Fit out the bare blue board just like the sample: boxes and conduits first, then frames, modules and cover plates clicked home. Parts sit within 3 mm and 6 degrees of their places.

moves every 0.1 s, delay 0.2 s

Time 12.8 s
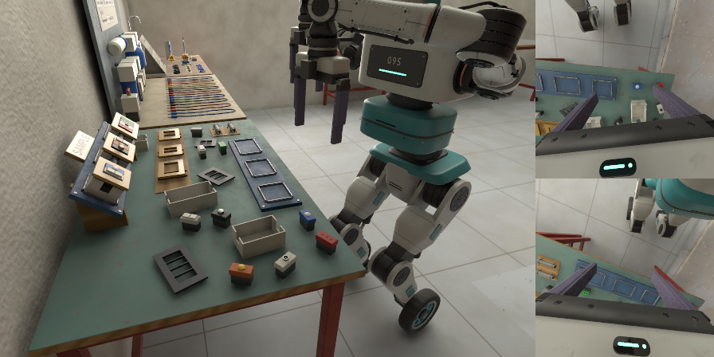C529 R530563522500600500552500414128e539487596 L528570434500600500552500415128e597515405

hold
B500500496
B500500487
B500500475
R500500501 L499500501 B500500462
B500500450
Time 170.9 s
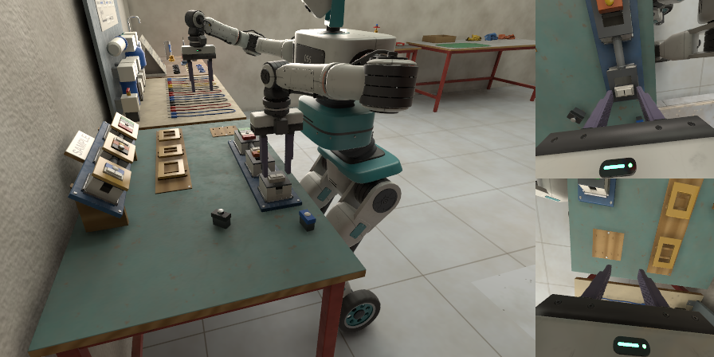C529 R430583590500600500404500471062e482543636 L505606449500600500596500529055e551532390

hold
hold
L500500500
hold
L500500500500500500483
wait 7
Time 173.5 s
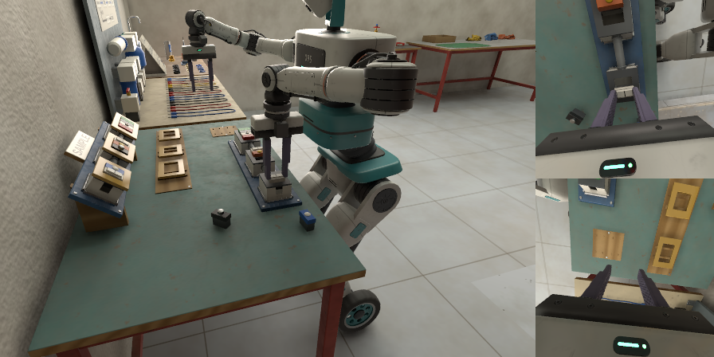C529 R430583590500600499404500471062e482543636 L505608449499600500596501529038e551533390

hold
L501510500500500500530
L501502500
L501500500
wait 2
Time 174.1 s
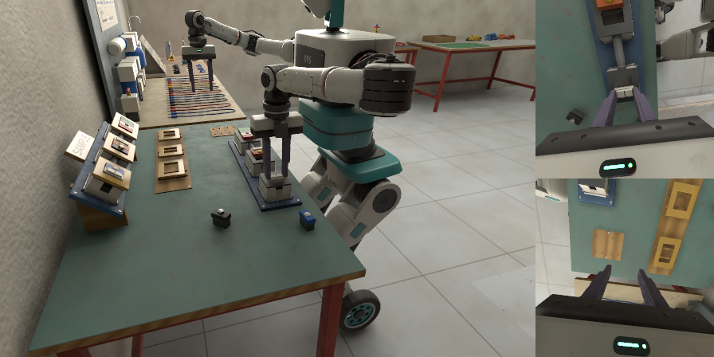C529 R430583590500600500404500471062e482543636 L505608449500600500596500529038e550533390

hold
hold
L500498500
L500492500
L499485497500502500500
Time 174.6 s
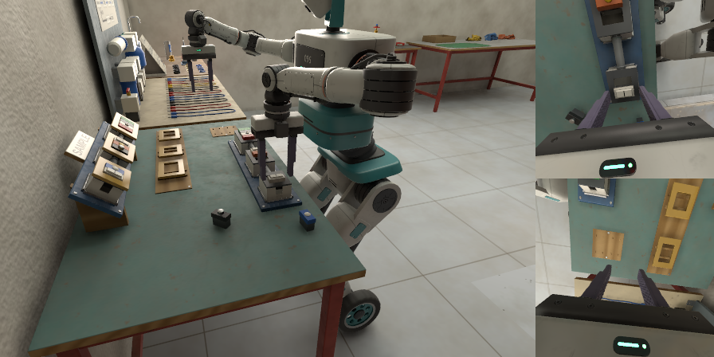C529 R430583589500600500404500471062e482543636 L505608449500600500596501529068e551533390

L500483486500513499500e513495497
L501485475500526500500e525497494
L502495468500533500500
L504505466500535500500
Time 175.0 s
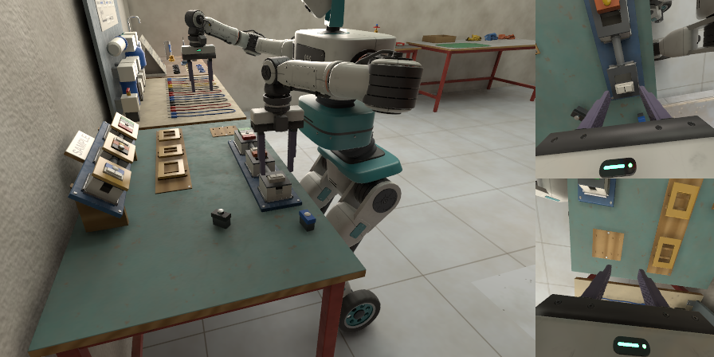C529 R430583589500600500404500471062e482543636 L505604448500600500597501525068e553531389

L509511468500536499500
L514511470499537500500
L518511473499537500500
L521511476499537500500
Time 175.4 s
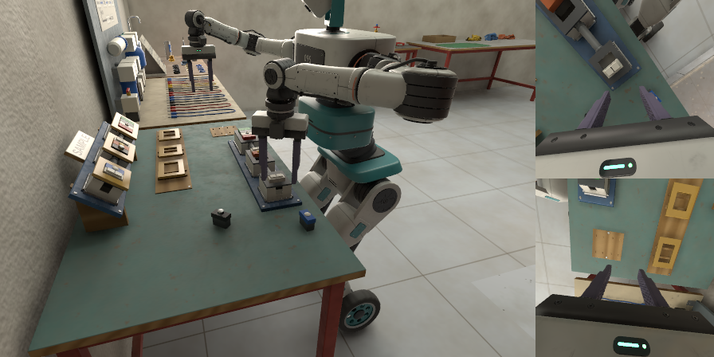C529 R430583589500600500404500471062e482543636 L507603433500600501595500470068e567535387

L522511479500535500500
L523509482500531500500
L519507485499526500500
L516506489499520499500
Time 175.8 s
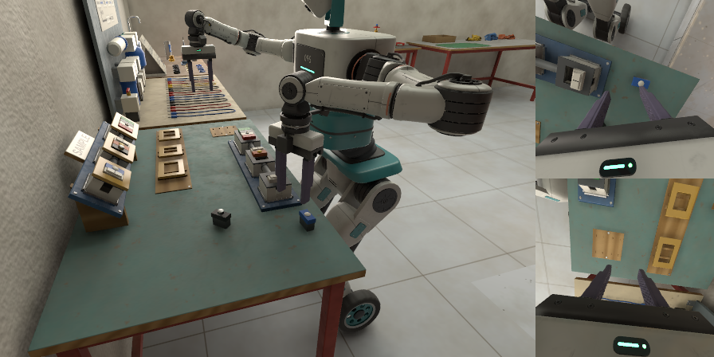C529 R430583589500600500404500471062e482543636 L515608423500600500570500429068e583541387

L511504493499514499500
L506502495500508500500
L503501498500503500500
hold
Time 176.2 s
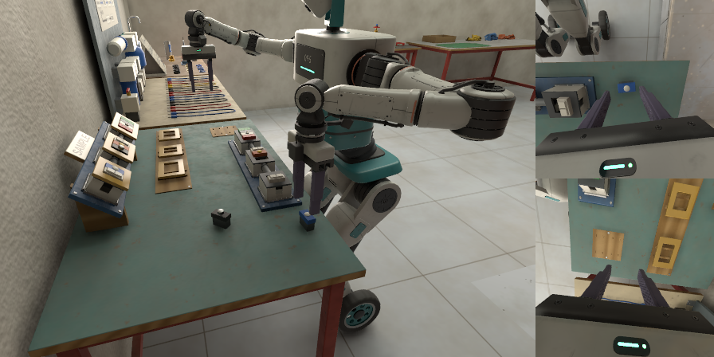C529 R430583589500600500404500471062e482543636 L523611417500600500539500408068e593543389

hold
L500500500500500500500
hold
hold
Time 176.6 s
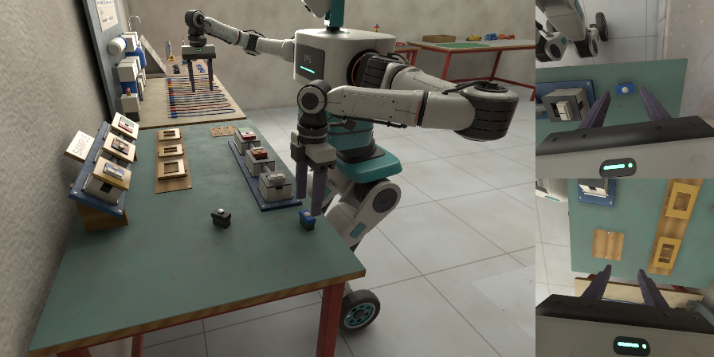C529 R430583589500600500404500471062e482543636 L524611417500600500537500407068e594544389

L500506499
L501512499500499500500
L501516500
L500517500
L500513500
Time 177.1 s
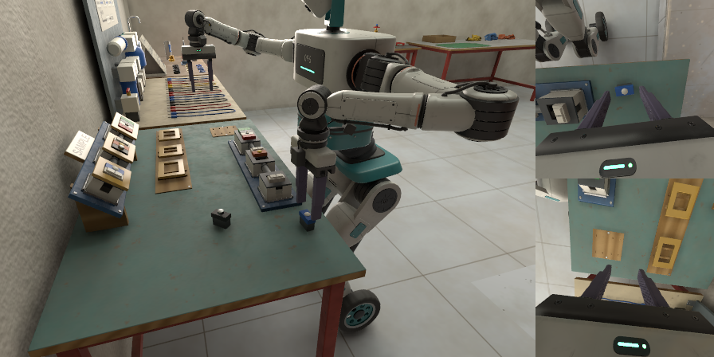C529 R430583589500600500404500471062e482543636 L524614416500600500537500407068e594544389

L500508500
L500504500
hold
hold
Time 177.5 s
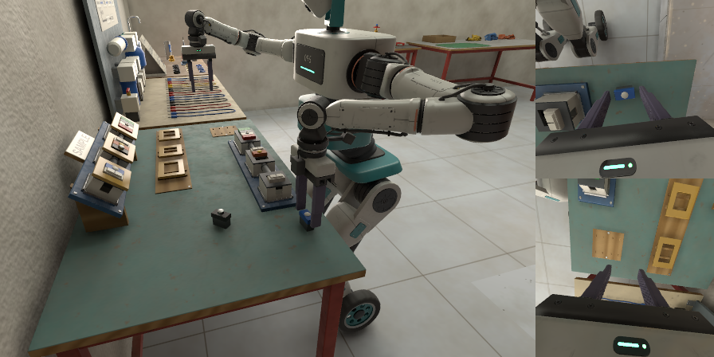C529 R430583589500600500404500471062e482543636 L524619416500600500537500407068e594544389

L500500500500500500460
L500500500500500500460
L500500500500500500460
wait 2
L500500500500500500460
L500500500500500500490
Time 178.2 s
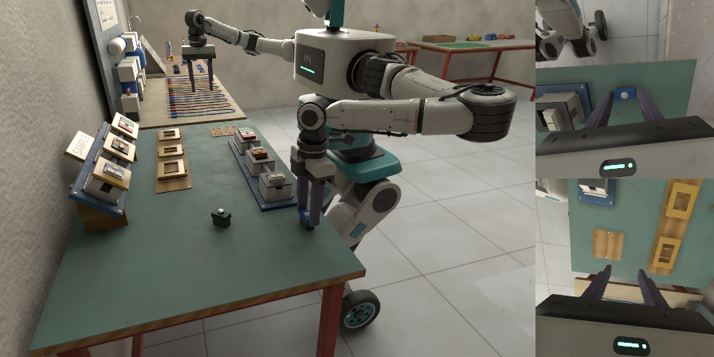C529 R430583589500600500404500471062e482543636 L524620416500600500537500407045e594544389

L500500500500500500490
L500499500500499500490
L498492501500498500500
L493484503500495500500
L478478508500484500500
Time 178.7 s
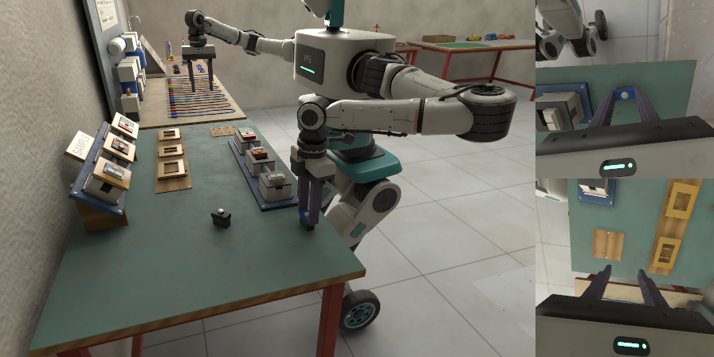C529 R430583589500600500404500471062e482543636 L524619416500600500538500407045e594544389

Re499500500 L463474513500473500500e454486492
L456473518500466500500e445480495
L457475522500462500500
Re500495500 L466475527500461500500
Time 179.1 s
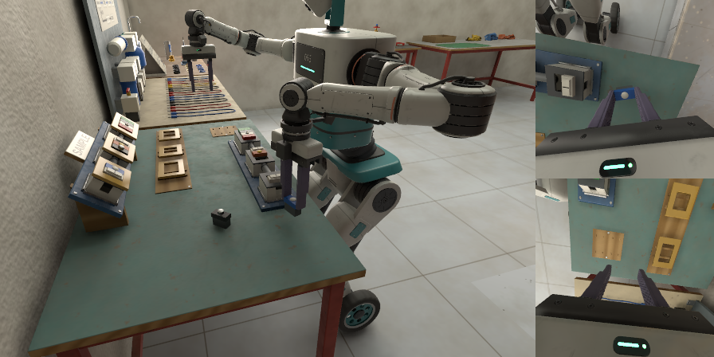C529 R430583589500600500404500471062e482543636 L515610419500600500558500419045e583541387

L476475534501461501500
L490475540501461501500
L501477545500461500500
L507484546500464500500
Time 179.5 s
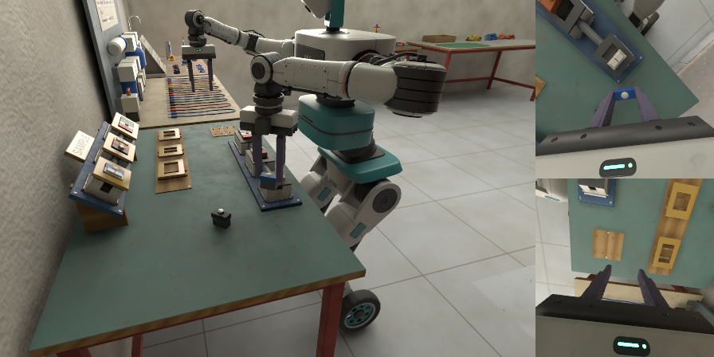C529 R430583589500600500404500471062e482543636 L499598434500600500596500471045e561532388

L509493543501468500500e477484510
L508508531501477500500e482491508
L505519517501486500500e488500505
L502519508501493500500
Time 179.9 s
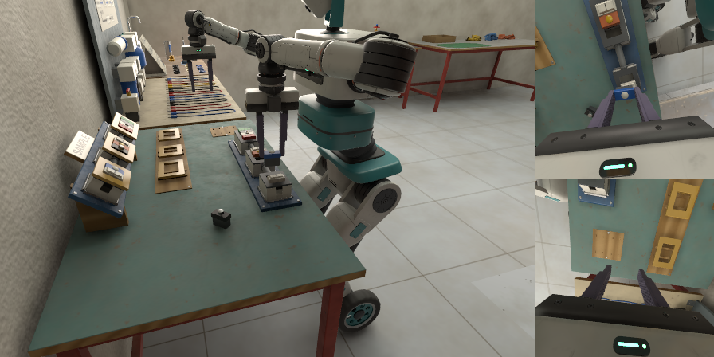C529 R430583589500600500404500471062e482543636 L502593452500600499598500520045e549525392

L501513502
L500506500
L500502500
hold
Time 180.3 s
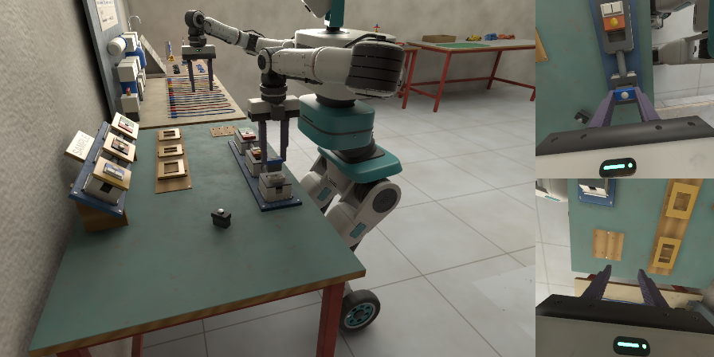C529 R430583589500600500404500471062e482543636 L503600455500600500596500529045e545526393

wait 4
L500503499
L500506499
L500510499
L500512500
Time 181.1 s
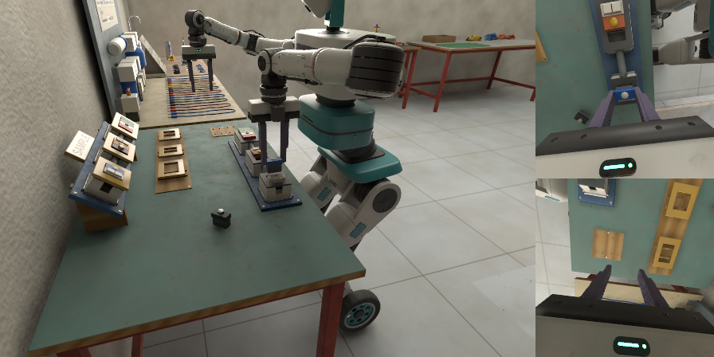C529 R430583589500600500404500471062e482543636 L503600455500600500596500529045e545526393

L500513500
L500513500
L500514500
L500514499
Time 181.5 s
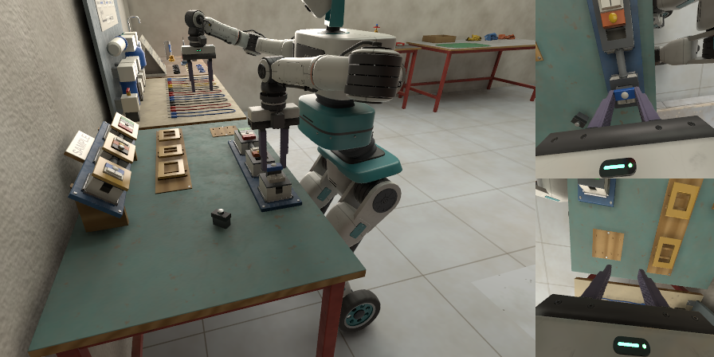C529 R430583589500600500404500471062e482543636 L503604455500600500596500529045e544529393

L501516499
L501516499
L501517499
L500513499
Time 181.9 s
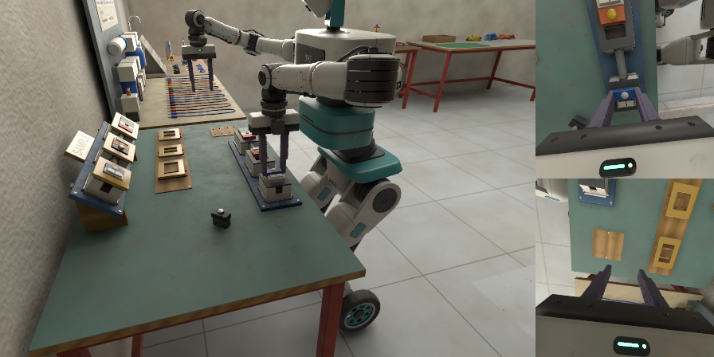C529 R430583590500600500404500471062e482543636 L503609455499600500596501529045e544531393

hold
L501512499
hold
hold
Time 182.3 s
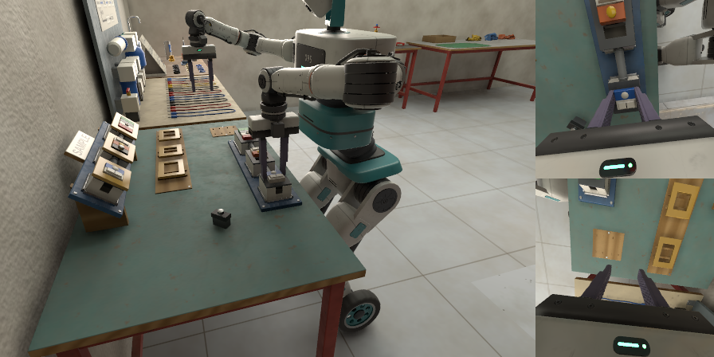C529 R430583590500600500404500471062e482543636 L503611455500600500596500529045e543531393

L501506499500500500523
L501501499
L501500499
hold
hold
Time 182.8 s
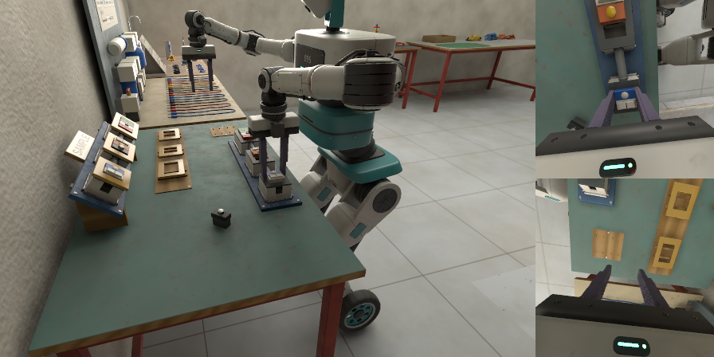C529 R430583590500600500404500471062e482543636 L503611455500600500596500529046e543532393

hold
hold
L500498500
L499491500
L498483498500501500500
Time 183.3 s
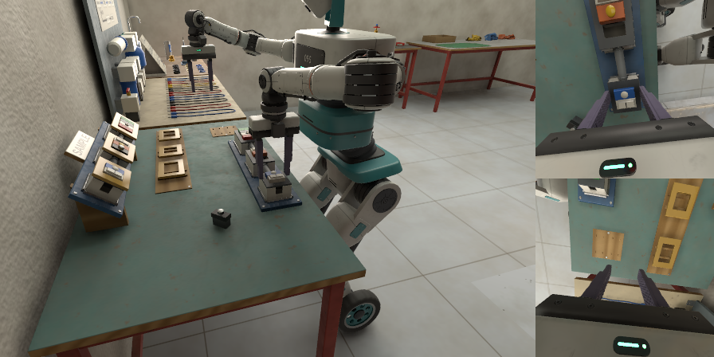C529 R430583589500600500404500471062e482543636 L503610455500600500596500529068e543532393

L490473490500506500500e508487499
L482470480500512500500
L472484470500519500500
L465504462500524500500
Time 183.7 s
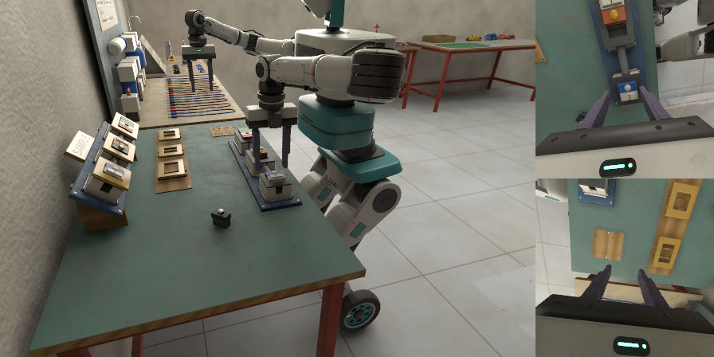C529 R430583589500600500404500471062e482543636 L500601452499600500597501523068e545528393

L462516458500526500500
L463519458499526500500
L465518461499524500500e491507502
L468517465499522501500e488505504
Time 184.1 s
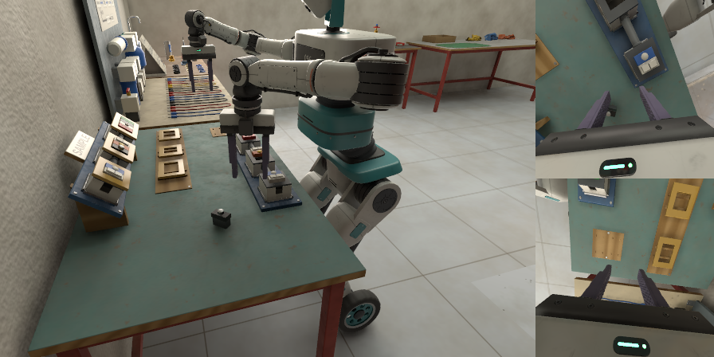C529 R430583589500600500404500471062e482543636 L485603436500600501599500488068e547531392

L473514471499518501500
L479512477499514501500
L486508485499510501500
L492505491499506501500
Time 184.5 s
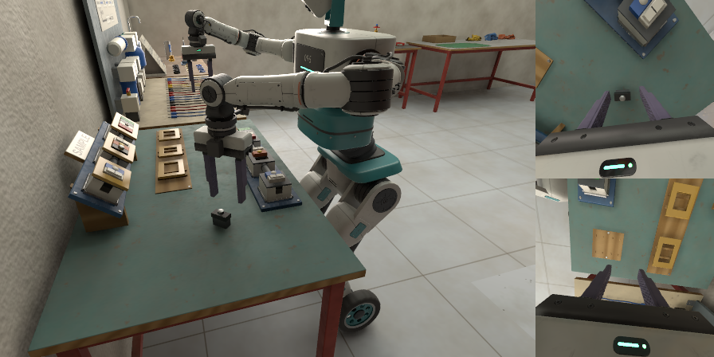C529 R430583589500600500404500471062e482543636 L473609422501600501591500459068e542534393

L496502496
L498500499500501500500
L500500500
hold
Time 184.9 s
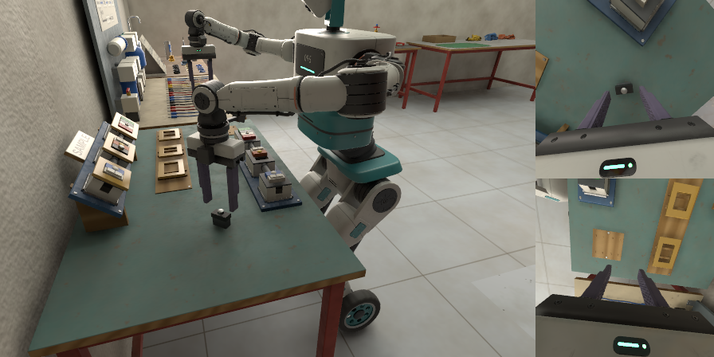C529 R430583589500600500404500471062e482543636 L469611418500600500588500452068e540535394

hold
hold
L499505499
L499511499
L499516499
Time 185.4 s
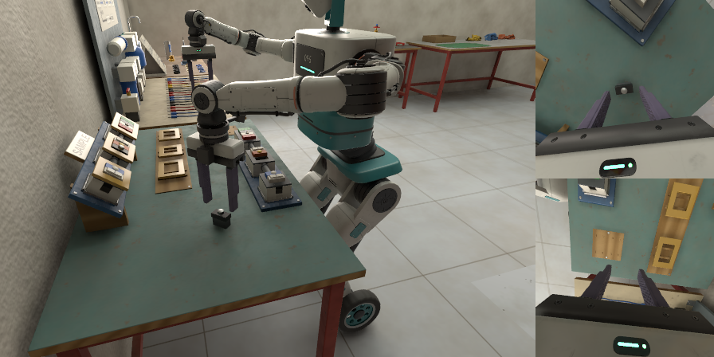C529 R430583589500600500404500471062e482543636 L469611418500600500587500451068e540535394

L499518500
L500514500
L500509500
hold
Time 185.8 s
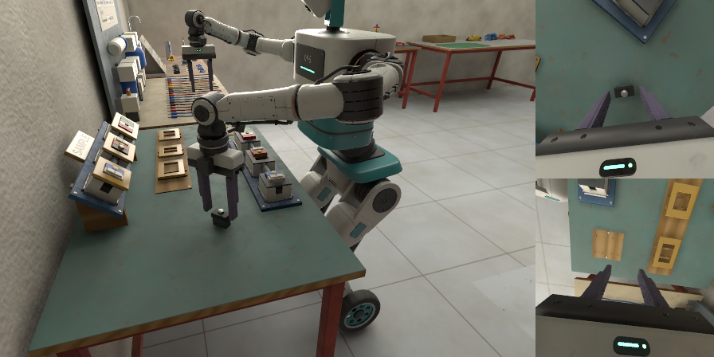C529 R430583589500600500404500471062e482543636 L469618418500600500587500451068e539538394

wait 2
L500500500500500500460
L500500500500500500460
L500500500500500500460
hold
L500500500500500500460
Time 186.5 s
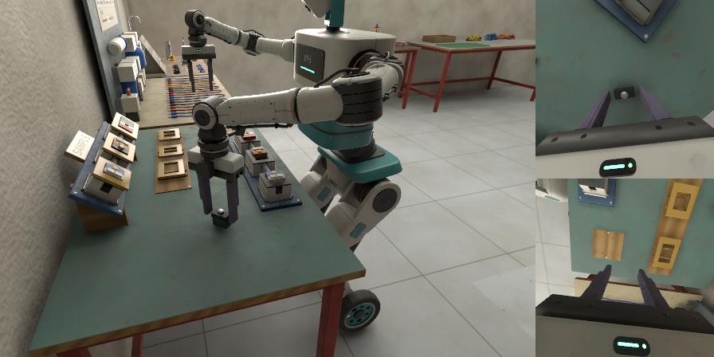C529 R430583589500600500404500471062e482543636 L469619418500600500587500451068e539539394

L500500500500500500460
L500500500500500500490
L500500500500500500490
L500496500500500500490
L500488501
L503479509500497500500
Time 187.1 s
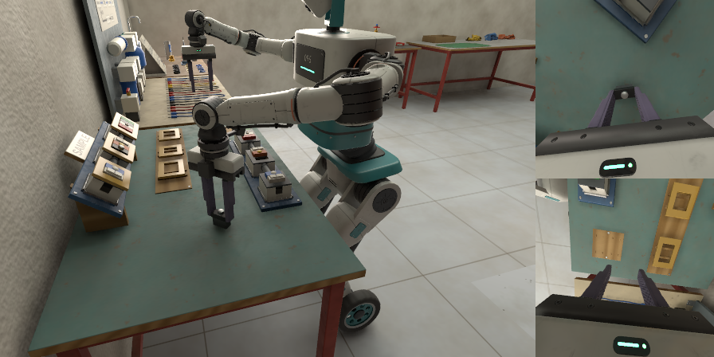C529 R430583589500600500404500471062e482543636 L469619418500600500587500451045e539539394

L509471522500492500500
L514471536500488500500
L517477545500484500500e496485504
L518484550500483499500e491485507
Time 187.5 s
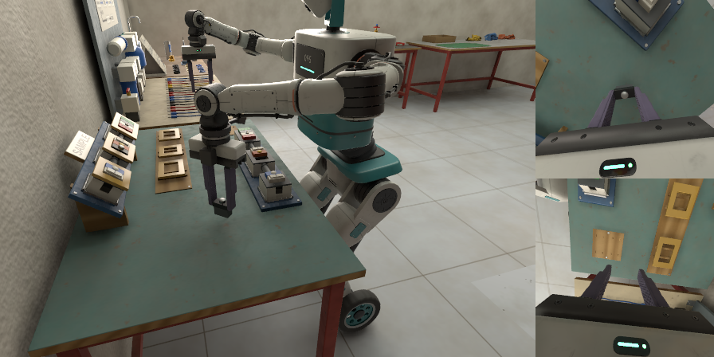C529 R430583589500600500404500471062e482543636 L471611422500600500590500456045e540535394

L519487551501483499500
L519487552501482499500
L519487552501482500500
L519487552501482500500
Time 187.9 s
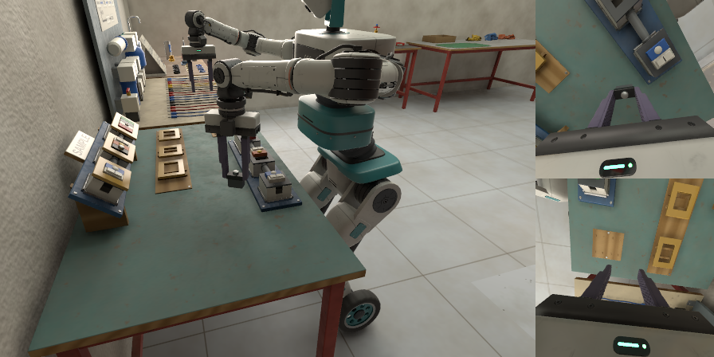C529 R430583589500600500404500471062e482543636 L477604440500600499597500476045e537529396

L519487552501482499500
L518489549500483499500e477481523
L517492546500484500500
L515498539501486500500
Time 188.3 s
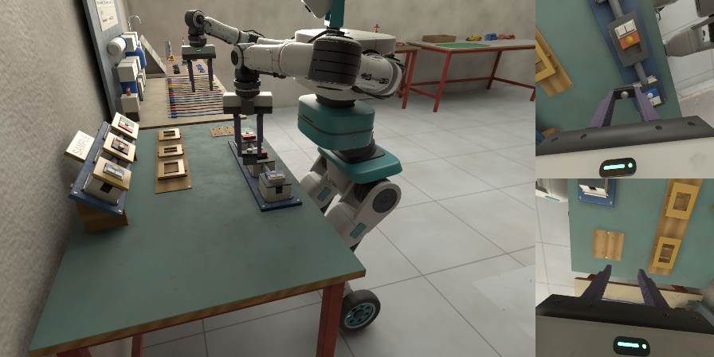C529 R430583589500600500404500471062e482543636 L487597466500600500600500506045e528524403

L511506530501489500500
L506511519501493500500
L503511509
L501507502
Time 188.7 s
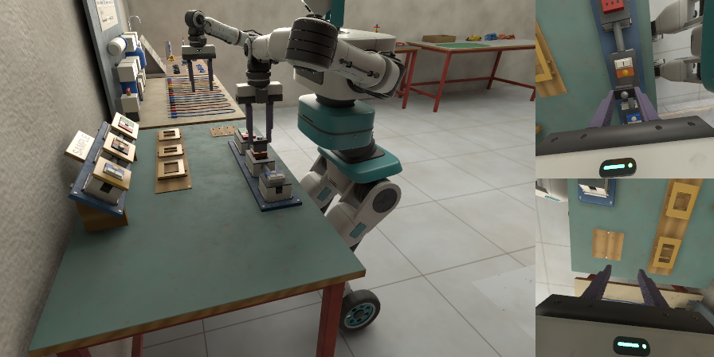C529 R430583589500600500404500471062e482543636 L493596483500600499596500527045e519518413

L500503500
hold
hold
L500500500
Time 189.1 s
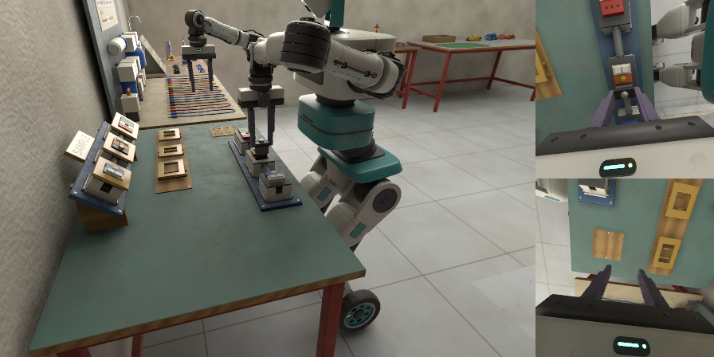C529 R430583589500600500404500471062e482543636 L494600485500600500596500529045e517520415

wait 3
L500503500
L499506500
L499510500
L499512500
L500514500
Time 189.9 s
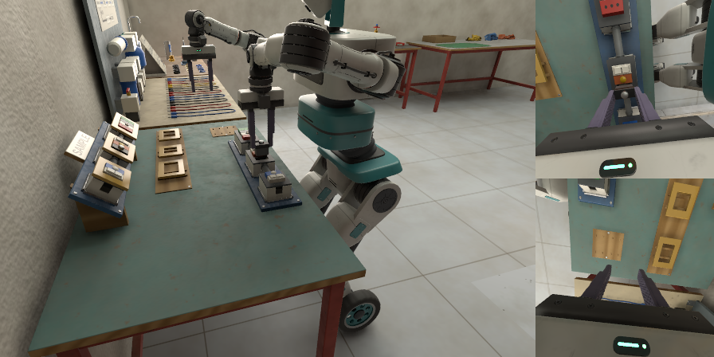C529 R430583589500600500404500471062e482543636 L494601485500600500596500529045e517521415

L500514500
L500514500
L500514500
L500516500
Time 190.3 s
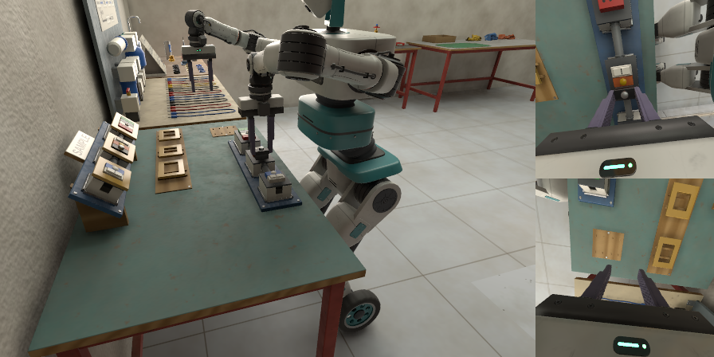C529 R430583589500600500404500471062e482543636 L494606485500600500596500529045e515523415

L500517500
L500517500
L500512500
L500512500
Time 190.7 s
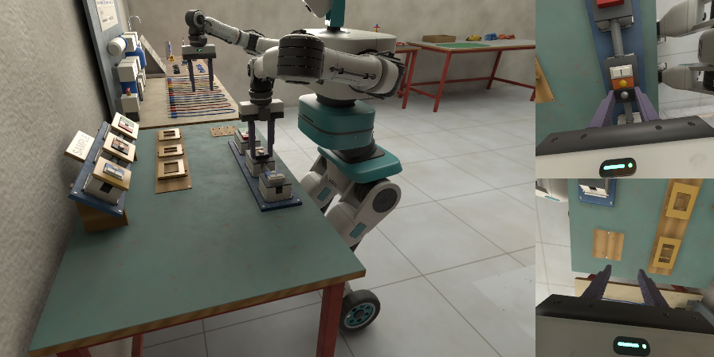C529 R430583589500600500404500471062e482543636 L494610485499600500596501529045e515526415

hold
hold
R494505497501500500540 L500506500500500499517
R488511493501500500540 L500500500
R479520488500500500540 L500499500
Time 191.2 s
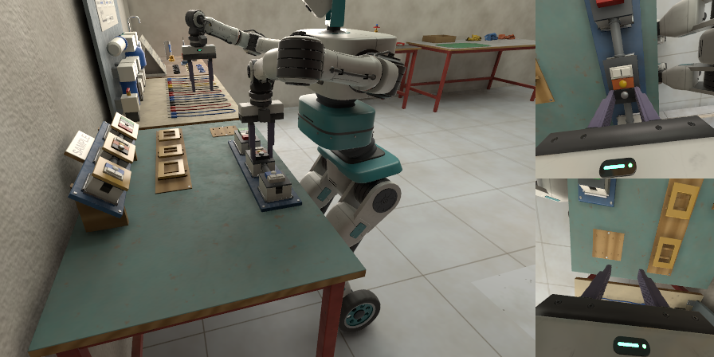C529 R430583589500600500404500471062e482543636 L494611485500600500596500529045e515526415

R472527484500500500540 L500499500500500500500
R468531481500500500536e481506479
R467533480e480507476
R466533480e481509474
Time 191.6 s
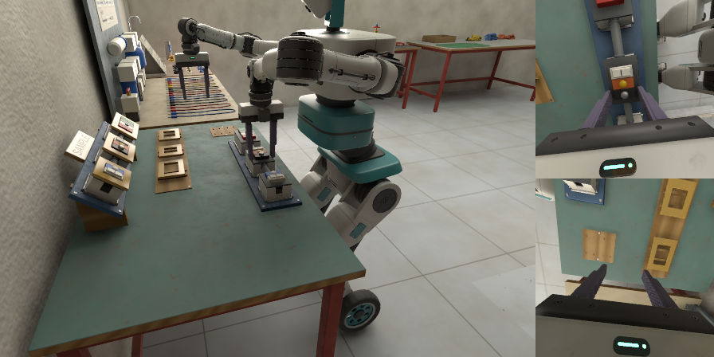C529 R422591585500600500404500471093e477545631 L494610485500600500596500529062e515526415

R466533480e481510471 L500499500
R468531481e482507470 L500491500
R471529483e485508471 L500482497
R476523486 L500472483e518485486
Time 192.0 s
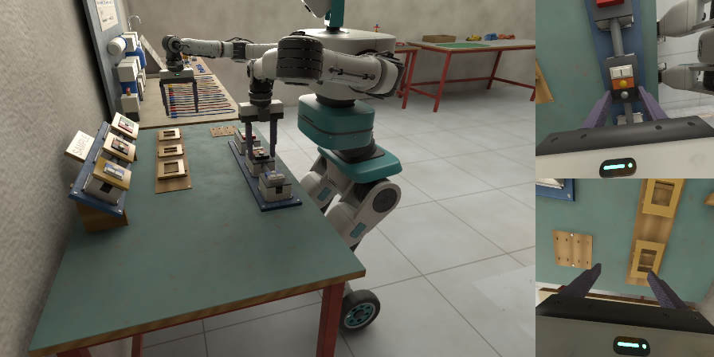C529 R407605576501600500404501471108e468548618 L494610485500600500596500529062e515525415

R481517489 L501467468e531484474
R487511492 L502472454
R492508495 L503482444
L502488440
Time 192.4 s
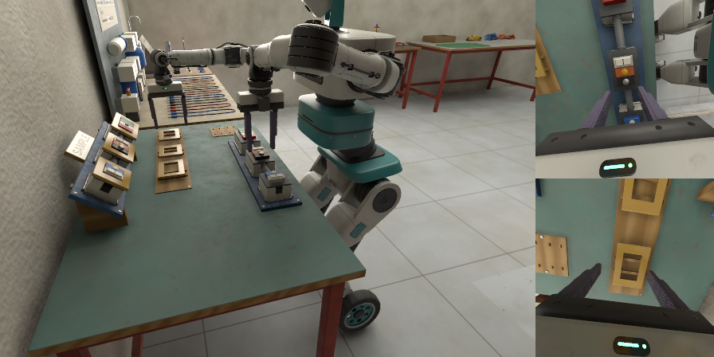C529 R397615570501600500404501471108e462551606 L494599478500600500596500529062e522520409

L503491440
L502491439
L502491439e543509483
L502491439e538508488
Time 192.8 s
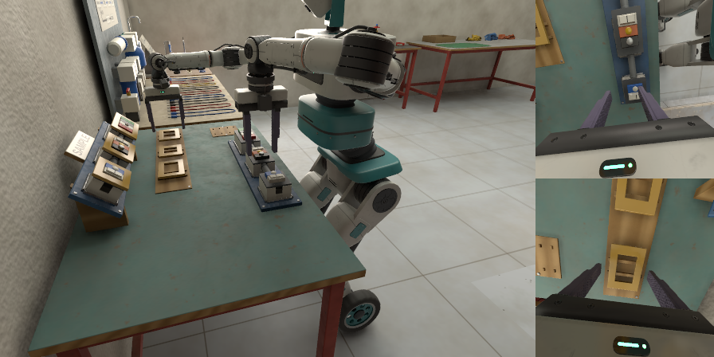C529 R395617568500600500404500471108e461552604 L495592453500600501596500529062e543524395

L502491439e534509491
L501491438e530509493
L502491439e523507496
L502491443
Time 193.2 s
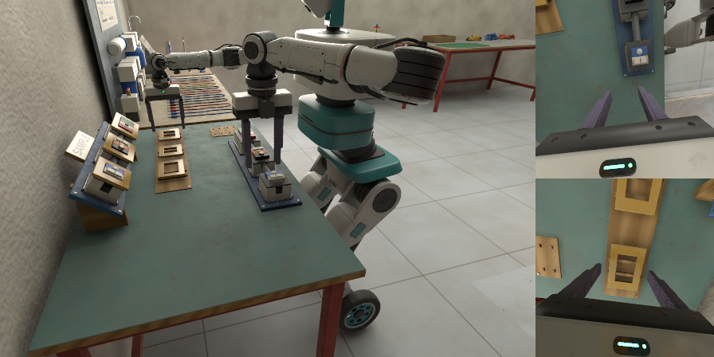C529 R395617568500600500404500471108e461552604 L496588427500600501596500529062e561528389

L501492448
L501494457
L501496466
L500497477
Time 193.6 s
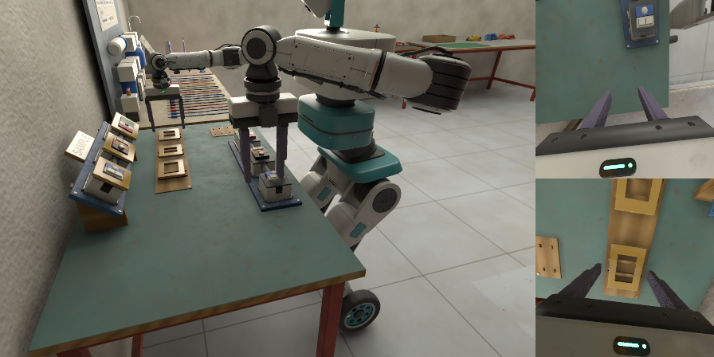C529 R395617568500600500404500471108e461552604 L497584402500600501596500529062e570531387

L499498486
hold
L500500498
hold
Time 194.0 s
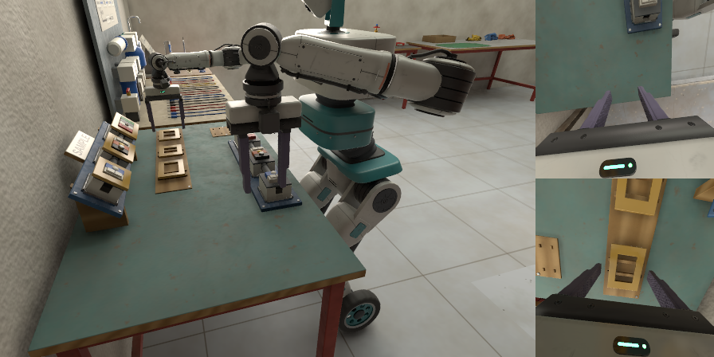C529 R395617568500600500404500471108e461552604 L498583391500600501596500529062e571532387

hold
R499504500
R498509500
R499512501
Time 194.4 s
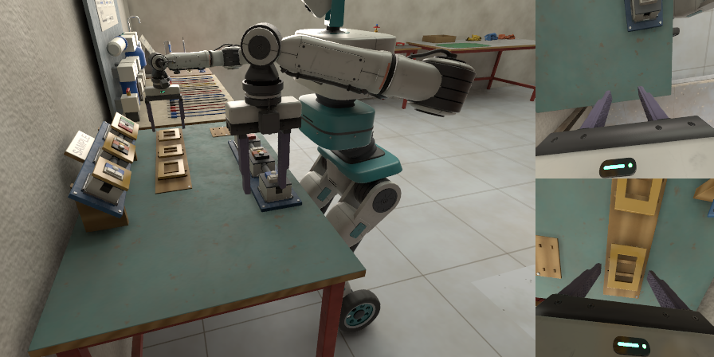C529 R395617568500600500404500471108e461552604 L498583391500600500596500529062e571532387

R499513501
R499510500
R500506499
R500503500
